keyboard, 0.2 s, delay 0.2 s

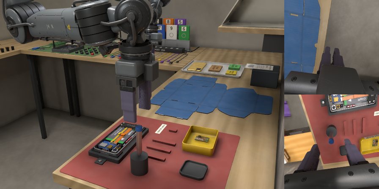R -16 259 552, 0 100 0, 44 0 90, 62. L 20 300 1120, -8 99 -15, -90 0 44, 10. Base. Camera 426, -1 37 93, 100 2 0

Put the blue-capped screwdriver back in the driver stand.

R> a1 r7 z32 L> z45
